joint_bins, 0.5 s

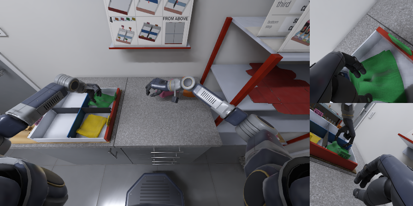R joints 33 59 -78 77 102 -40 -51, 562 27 137, 16 44 -88, 31 83 47, 7, tips 15 36 125, 23 58 126, 7 57 126, -10 40 66, -21 39 60. L joints 63 75 -92 77 65 -53 12, 580 371 81, -6 8 -99, -99 10 7, 41, tips 15 -19 124, 24 -75 126, 7 -75 126, -9 -41 66, -21 -39 60. Torso joints 649. Base. Head 0 52. Camera 109 1 633, 61 0 -79, 0 -100 0

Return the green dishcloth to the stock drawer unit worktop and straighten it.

128 128 128 128 128 128 128 17 128 128 128 128 128 128 128 128 128 128 128 128 128 128 128 132 129 128 131 127 125 129 109 128 128 128 128 128 128 128 128 128 128 128 128 128 128 128 128 128 128 128 128 128
